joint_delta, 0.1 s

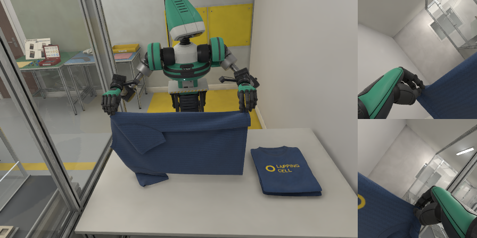R joints 24 41 4 113 28 -59 19, 586 -370 420, 62 -4 -79, 78 -8 62, 0, tips 15 46 121, 16 60 125, 4 57 125, -12 52 121, -28 54 109. L joints 41 36 -20 104 23 -56 25, 645 237 416, 61 -5 -79, -79 7 -62, 0, tips 17 -49 121, 29 -53 125, 4 -55 126, -12 -48 122, -27 -50 110. Torso joints 372. Base. Camera 1578 -23 977, -85 -4 -53, 1 100 -8

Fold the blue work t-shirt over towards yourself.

R417497541553496506509500t504526485i503479491m500491495r500500500l500500500 L436525520556496496520500t503475485i490517492m501511494r500500500l500500500 B500500500
